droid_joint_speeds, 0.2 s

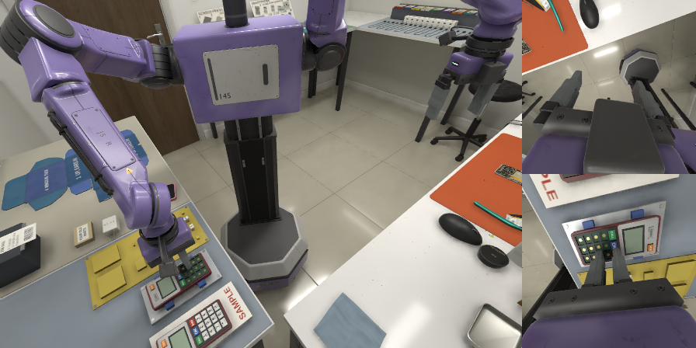R joints 124 21 25 98 114 51 -1, 513 -200 40, 2 -1 -100, 48 -87 2, 17. L joints 157 -14 -53 117 51 -74 -44, 343 473 258, 1 0 -100, 0 -100 0, 94. Torso joints 779. Base. Camera 807 -5 559, -74 3 -67, 11 99 -7

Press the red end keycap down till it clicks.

[0.02, 0.01, 0.00, 0.02, 0.00, 0.00, 0.01, 0.83, -0.05, 0.00, 0.04, -0.09, 0.02, -0.06, 0.10, 0.00, -0.003, 0.000, 0.000, 0.00]
